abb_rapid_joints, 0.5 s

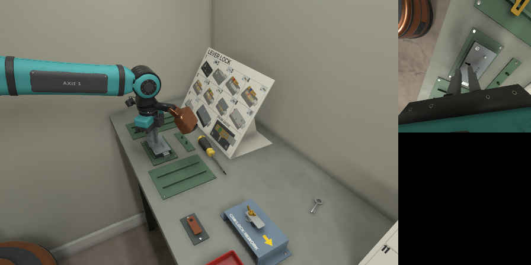R joints 29 10 94 0 76 48, 670 -337 55, -1 0 -100, 97 23 -1, 16. Camera 189 -865 574, 68 47 -57, 56 -83 -2
MoveAbsJ [28.9,10.4,94.1,-0.2,75.5,47.7], vmax, fine, tool0;
g_MoveTo 15.6;

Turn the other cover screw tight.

MoveAbsJ [26.0,10.3,94.3,0.4,75.2,-19.4], vmax, fine, tool0;
